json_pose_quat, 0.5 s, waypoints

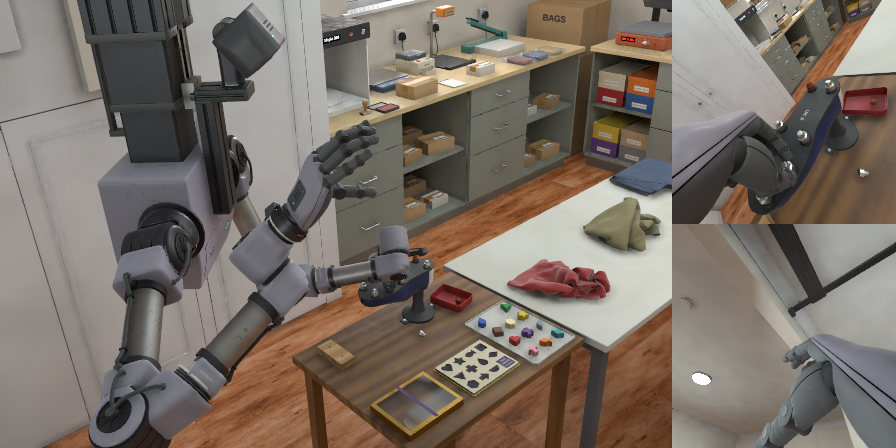R 429 -272 830, 91 40 9, 0 -23 97, 96, tips 15 -12 123, 26 105 124, 5 106 125, -16 106 122, -40 102 103. L 419 378 191, 0 0 -100, 31 -95 0, 10, tips 15 -34 125, 22 -60 125, 5 -59 126, -11 -40 63, -27 -37 57. Base. Camera 514 -1243 1232, -13 88 -46, 99 11 -7
{"right": {"position": [0.429, -0.272, 0.830], "rotation": [0.338, 0.427, 0.521, 0.657], "gripper": 0.096, "thumb": [0.015, -0.012, 0.123], "index": [0.026, 0.105, 0.124], "middle": [0.005, 0.106, 0.125], "ring": [-0.016, 0.106, 0.122], "little": [-0.040, 0.102, 0.103]}, "left": {"position": [0.419, 0.378, 0.191], "rotation": [0.000, -0.988, -0.155, 0.002], "gripper": 0.010, "thumb": [0.015, -0.034, 0.125], "index": [0.022, -0.060, 0.125], "middle": [0.005, -0.059, 0.126], "ring": [-0.011, -0.040, 0.063], "little": [-0.027, -0.037, 0.057]}, "base": [0.000, 0.000, 0.000]}

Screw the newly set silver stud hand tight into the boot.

{"right": {"rotation": [0.338, 0.428, 0.520, 0.658]}, "left": {"position": [0.420, 0.378, 0.191], "rotation": [-0.002, -0.974, 0.228, 0.002], "gripper": 0.000, "thumb": [0.017, -0.058, 0.115], "index": [0.021, -0.051, 0.122], "middle": [0.005, -0.047, 0.121], "ring": [-0.011, -0.040, 0.058], "little": [-0.027, -0.038, 0.054]}}
